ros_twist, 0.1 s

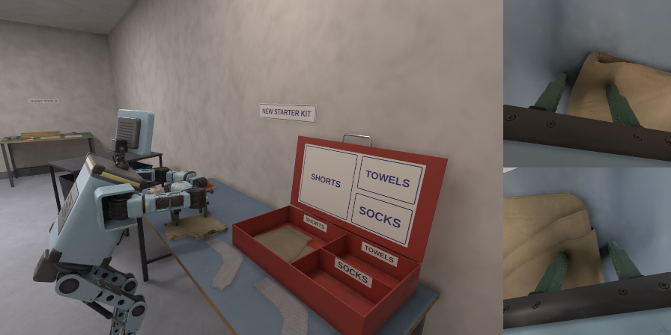R 379 -31 837, 0 -12 -99, -1 99 -12, 61. L 562 -36 840, 0 -11 -99, -1 -99 11, 61. Base. Camera -88 -1421 1561, 58 77 -26, 80 -60 1

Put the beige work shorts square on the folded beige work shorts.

right_twist: {linear: {x: 0.003, y: 0.004, z: -0.006}, angular: {x: 0.01, y: -0.03, z: 0.00}}
right_gripper: {position: 0.061}
left_twist: {linear: {x: -0.001, y: -0.001, z: -0.007}, angular: {x: 0.00, y: 0.00, z: 0.00}}
left_gripper: {position: 0.061}
cmd_vel: {linear: {x: 0.000, y: 0.000}, angular: {z: 0.00}}
